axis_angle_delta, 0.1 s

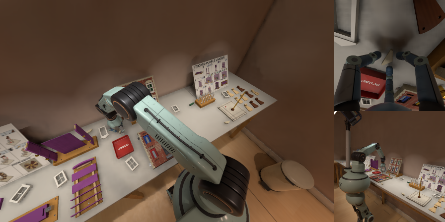R 563 275 26, 0 1 -100, -9 -100 -1, 38, tips 0 -30 147, 22 13 147, -23 13 147. Base. Camera 35 173 745, 55 -31 -78, -49 -87 0

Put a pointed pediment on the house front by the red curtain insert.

position: 0.0 0.0 -0.6; rotation: 0.43 -0.90 0.03 0.2; gripper: 2.9; thumb: 0.0 0.5 0.0; index: -0.5 -0.3 0.0; middle: 0.4 -0.3 0.0
